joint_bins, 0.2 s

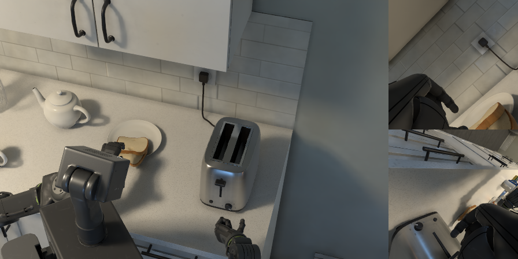R joints 50 36 -68 113 -107 36 62, 484 53 1054, 75 62 -23, -65 62 -43, 25, tips 12 13 105, 13 65 105, 6 37 62, -9 34 56, -18 33 50. L joints -53 31 29 133 -38 -48 84, 317 513 1005, 48 48 -73, -51 -52 -68, 12, tips 13 -22 104, 13 -56 105, 5 -37 62, -8 -34 55, -18 -33 50. Torso joints 818. Camera -126 -798 2490, 34 62 -71, 88 -48 1

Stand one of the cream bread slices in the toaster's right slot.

128 128 128 128 128 128 128 80 128 128 128 128 128 128 128 128 128 128 128 128 128 128 128 136 121 121 113 111 141 136 40 128 128 128 128 128 128 128 128 128 128 128 128 128 128 128 128
